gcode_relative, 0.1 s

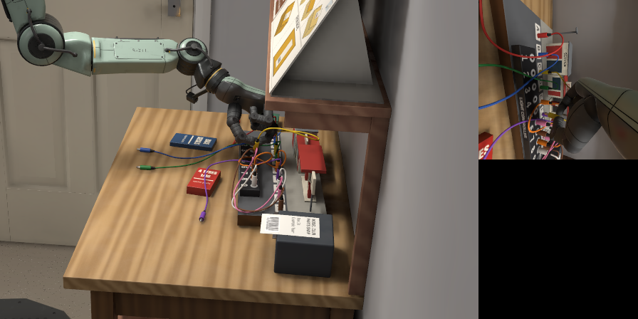R 669 -75 100, 15 -75 -64, 98 20 0, 0, tips 22 42 129, 25 65 131, 8 54 78, -13 51 69. Camera 402 -1720 866, 12 89 -44, 99 -11 5

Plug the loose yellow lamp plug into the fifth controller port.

G91 G1 X0.0 Y0.0 Z0.0 A0.0 B0.0 C0.0 S0.6
